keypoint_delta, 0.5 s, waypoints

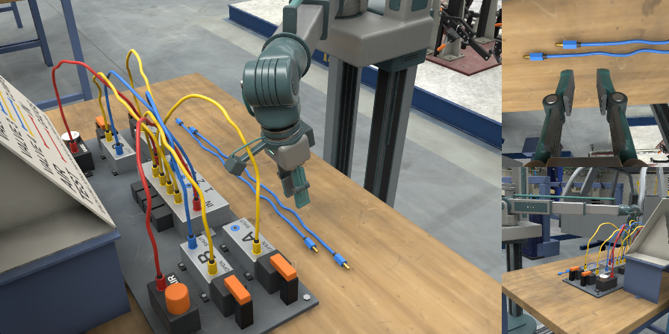R 65 517 692, 19 98 11, -49 0 87, 25. Camera 633, -2 55 83, 100 3 0

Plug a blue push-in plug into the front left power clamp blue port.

R507516508499495457558495467
